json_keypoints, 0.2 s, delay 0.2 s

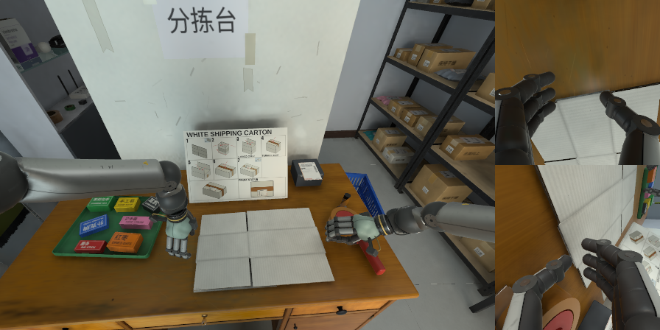R 481 -380 55, 31 70 -64, 26 59 77, 13, tips 0 -16 145, 23 14 147, 0 14 147, -23 14 147. L 554 109 51, 0 0 -100, 91 -41 0, 60, tips 0 40 145, 23 -38 147, 0 -38 147, -23 -38 147. Base. Head -11 40. Camera 138 -18 718, 75 -15 -65, -19 -98 0
{"right": {"points": [443.8, -464.2, 131.8, 476.9, -389.8, 42.1, 485.4, -370.4, 67.5], "thumb": [0.0, -16.3, 144.6], "index": [23.0, 14.5, 146.5], "middle": [0.0, 14.5, 146.5], "ring": [-23.0, 14.5, 146.5]}, "left": {"points": [554.3, 108.2, 171.5, 590.3, 92.3, 51.3, 517.4, 125.1, 51.7], "thumb": [0.0, 39.9, 144.9], "index": [23.0, -37.8, 146.8], "middle": [0.0, -37.8, 146.8], "ring": [-23.0, -37.8, 146.8]}, "base": [0.0, 0.0, 0.000], "head": [-0.192, 0.702]}

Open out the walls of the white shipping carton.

{"right": {"points": [449.7, -446.4, 105.4, 482.6, -371.4, 16.2, 491.3, -351.7, 42.3], "thumb": [0.0, -16.8, 144.7], "index": [23.0, 14.8, 146.6], "middle": [0.0, 14.8, 146.6], "ring": [-23.0, 14.8, 146.6]}, "left": {"points": [559.3, 102.3, 139.3, 595.1, 85.4, 19.0, 521.5, 118.6, 19.5], "thumb": [0.0, 40.2, 144.9], "index": [23.0, -38.7, 146.8], "middle": [0.0, -38.7, 146.8], "ring": [-23.0, -38.7, 146.8]}, "base": [0.1, 0.1, 0.000]}
